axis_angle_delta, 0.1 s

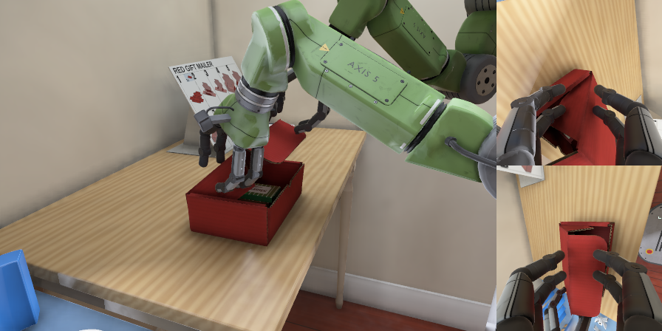R 361 -47 193, 52 1 -86, -86 -3 -52, 42, tips 18 -29 147, 18 29 147, -18 29 147, -18 -29 147. L 431 122 131, 49 -17 -86, 74 -44 51, 42, tips 18 29 147, 18 -29 146, -18 -29 146, -18 30 147. Base. Camera 154 637 357, 38 -86 -35, -92 -39 -3

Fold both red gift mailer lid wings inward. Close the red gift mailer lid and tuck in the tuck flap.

right position: 0.9 1.5 -1.5; rotation: 0.30 0.03 -0.95 1.6; gripper: 4.2; thumb: 0.0 0.0 -0.1; index: 0.0 0.0 -0.1; middle: 0.0 0.0 0.0; ring: 0.0 0.0 0.0
left position: 0.0 0.0 0.0; rotation: -0.50 -0.74 0.45 0.1; index: 0.0 0.0 0.0; middle: 0.0 0.1 0.0; ring: 0.0 -0.1 0.0
base: 0.0 0.0 0.0
